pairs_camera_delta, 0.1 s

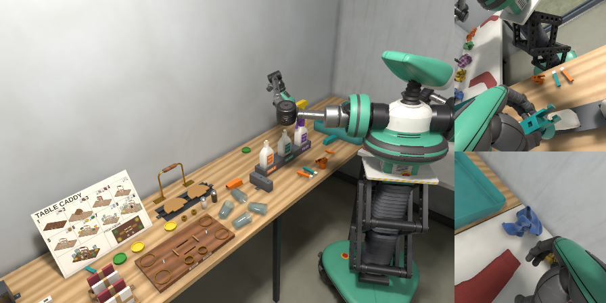R 1101 -194 1872, 7 85 53, 54 -48 69, 55, tips 14 11 124, 23 82 126, 6 82 125, -10 40 66, -21 39 60. L 324 -208 1826, -9 79 61, -86 -37 35, 19, tips 15 -30 124, 24 -64 125, 6 -64 125, -10 -43 56, -22 -42 51. Base. Camera 1100, -7 -85 -52

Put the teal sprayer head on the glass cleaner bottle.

R: grip=+1 thumb thumb_x=+0 thumb_y=+0 thumb_z=+0 index index_x=+0 index_y=+0 index_z=+0 middle middle_x=+0 middle_y=+0 middle_z=+0 ring ring_x=+0 ring_y=+0 ring_z=+0 little little_x=+0 little_y=+0 little_z=+0 | L: position x=+3 y=+18 z=-6 rotation rx=+1.0 ry=+11.0 rz=+6.9 grip=-15 thumb thumb_x=+1 thumb_y=-14 thumb_z=-4 index index_x=-1 index_y=+7 index_z=-2 middle middle_x=+0 middle_y=+8 middle_z=-3 ring ring_x=+0 ring_y=+0 ring_z=+0 little little_x=+0 little_y=+0 little_z=+0 | base forward=+0 left=+0 turn_left=+0.0
